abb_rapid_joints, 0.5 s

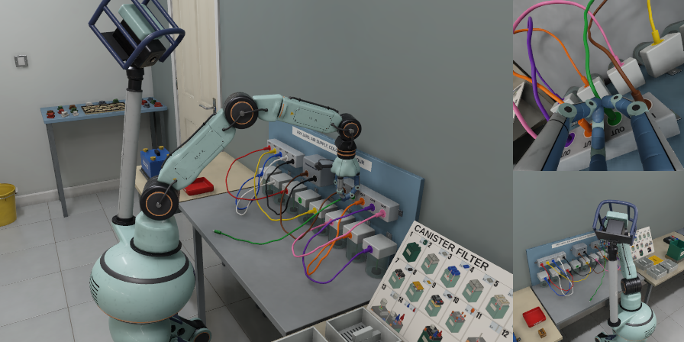R joints 23 29 69 6 71 -50, 537 -215 236, 5 1 -100, 90 44 5, 0, tips 0 -3 146, 9 8 146, -5 2 142. Torso joints 215. Base. Camera -397 -1257 871, 46 81 -37, 87 -49 0
MoveAbsJ [22.8,28.8,68.6,5.6,71.0,-50.1], vmax, fine, tool0;
g_MoveTo 0.0;
Set_thumb [0.0,-3.3,146.2];
Set_index [9.5,8.0,146.1];
Set_middle [-5.3,2.1,141.9];
Set_torso [215.1];
Set_base [0.0,0.0,0.0];

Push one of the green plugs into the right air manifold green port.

MoveAbsJ [22.0,31.2,64.4,4.9,72.7,-49.0], vmax, fine, tool0;
g_MoveTo 57.4;
Set_thumb [0.0,35.1,108.9];
Set_index [-33.3,-19.0,93.0];
Set_middle [31.1,-18.6,97.4];
Set_base [-0.2,0.0,0.0];
